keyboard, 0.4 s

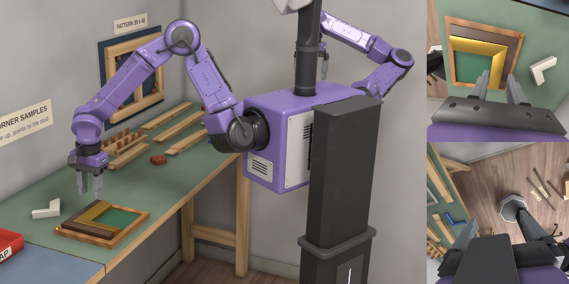R 360 480 1954, 0 100 0, 88 0 -48, 94. L -347 664 1348, -6 100 3, -90 -6 42, 39. Base. Camera 761, 0 36 93, 100 0 0

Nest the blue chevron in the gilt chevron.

L> r8 s1 k1 l2
